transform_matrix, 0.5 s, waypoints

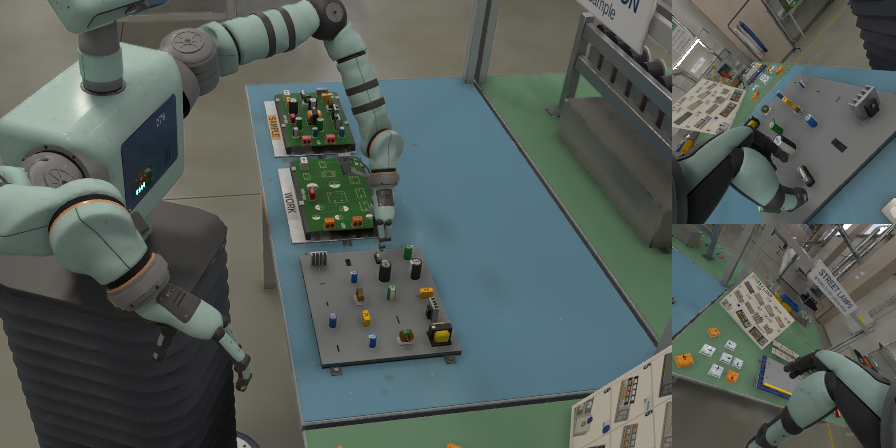R 366 -435 422, 0 0 -100, 100 0 0, 81, tips 13 -10 103, 18 89 104, 3 90 105. L 421 318 51, -1 0 -100, -43 90 1, 24, tips 12 -14 104, 13 -65 105, 5 -37 63. Base. Camera 635 -942 1040, -19 78 -60, 96 27 4
right matrix: 0.000 1.000 -0.001 0.366 1.000 0.000 0.000 -0.435 0.000 -0.001 -1.000 0.422; gripper: 0.081; thumb: 0.013 -0.010 0.103; index: 0.018 0.089 0.104; middle: 0.003 0.090 0.105
left matrix: -0.901 -0.433 -0.010 0.421 -0.433 0.901 0.004 0.318 0.007 0.008 -1.000 0.051; gripper: 0.024; thumb: 0.012 -0.014 0.104; index: 0.013 -0.065 0.105; middle: 0.005 -0.037 0.063
base: 0.000 0.000 0.000

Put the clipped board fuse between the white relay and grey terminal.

right matrix: 0.001 1.000 -0.001 0.366 1.000 -0.001 0.000 -0.435 0.000 -0.001 -1.000 0.422
left matrix: -0.903 -0.430 -0.007 0.425 -0.430 0.903 0.002 0.309 0.005 0.005 -1.000 0.037; thumb: 0.012 -0.014 0.105; index: 0.013 -0.064 0.106
